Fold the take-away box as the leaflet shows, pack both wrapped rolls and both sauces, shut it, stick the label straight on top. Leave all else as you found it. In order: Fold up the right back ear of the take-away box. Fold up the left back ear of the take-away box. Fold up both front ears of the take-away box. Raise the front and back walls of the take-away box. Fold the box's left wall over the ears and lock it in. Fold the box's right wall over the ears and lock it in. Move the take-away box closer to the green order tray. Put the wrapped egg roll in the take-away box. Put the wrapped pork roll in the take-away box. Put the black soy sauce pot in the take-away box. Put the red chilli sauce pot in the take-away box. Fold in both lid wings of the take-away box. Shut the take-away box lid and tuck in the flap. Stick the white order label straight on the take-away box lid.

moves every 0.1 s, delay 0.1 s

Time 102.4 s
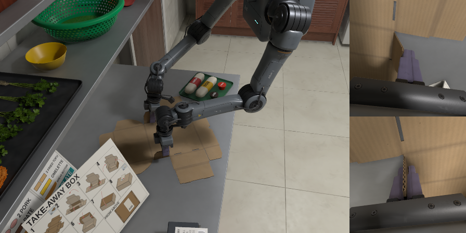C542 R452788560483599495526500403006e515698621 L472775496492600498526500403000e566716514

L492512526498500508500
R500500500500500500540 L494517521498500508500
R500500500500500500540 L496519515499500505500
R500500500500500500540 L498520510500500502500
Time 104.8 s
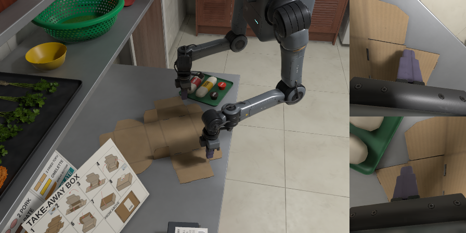C542 R497780596499600500526500403000e567720638 L525781492499600500526500403000e609718527

R506503506e508500502 L508501499
Re502499500 L502500500
hold
R500500500
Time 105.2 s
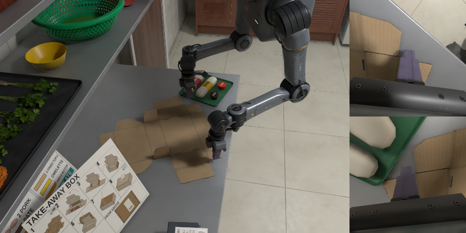C542 R499781598500600500526500403000e569720638 L528782491500600500526500403000e611717528

R500503500 L500503501
R500516499 L500517502
R500528498 L500529503
R500522499 L499521504
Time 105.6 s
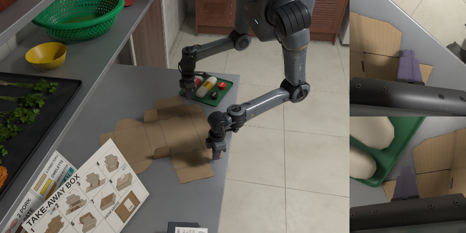C542 R500786597500600500526500404000e564720647 L528787492500600500526500403000e610717527

R501509497 L498507504
R503501493 L499501502
R502499494 L500501503
R501497497
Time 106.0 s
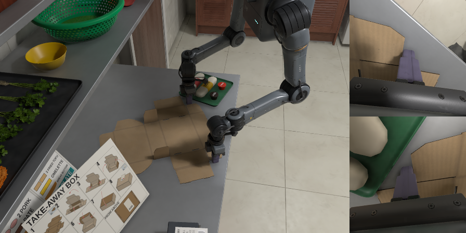C542 R500790596500600500526500403000e562719648 L528790493500600500526500403000e610717526

R501494498
R501490498
R501486496
R502482492
